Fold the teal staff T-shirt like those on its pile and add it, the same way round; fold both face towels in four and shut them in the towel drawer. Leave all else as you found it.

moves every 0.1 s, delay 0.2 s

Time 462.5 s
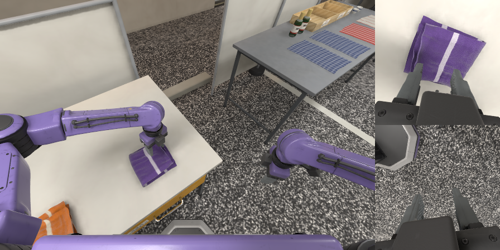C554 R573651302500600500529500596051e634576248 L467656331492600495431491428049e399578298 E500554

hold
B498500503
B493500512
B484500526
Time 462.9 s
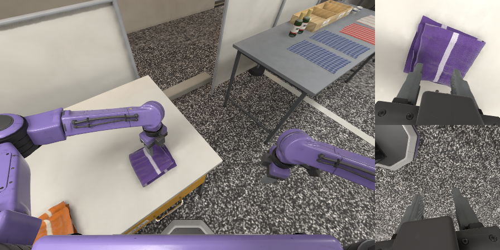C554 R573651302500600500529500596051e634576248 L467656331492600494431491428049e399578298 E500554

R499499499 B476499542
L498498497 B468498555
R498498498 B462498565
L498499499500499500500 B457497570
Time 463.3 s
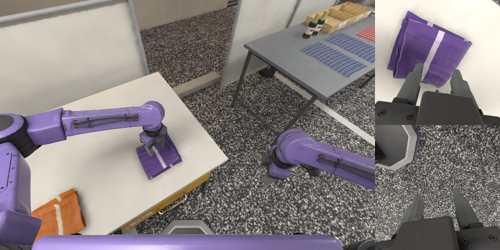C554 R573651302500600500529500596051e634576246 L467656330492599494431490428049e400578301 E500554

B455497575
R500500500 B453497579
B453497577
B455497576
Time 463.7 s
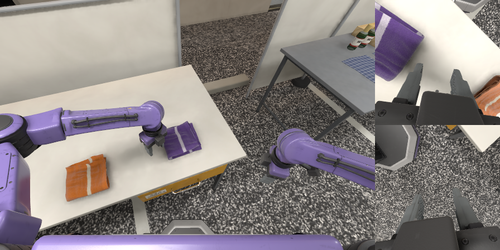C554 R573651303500600500529500596051e635576247 L467656331492600494432490427049e401578303 E500554

B459497570
B464498560
B470498548
R502501500 L502501501 B478499536
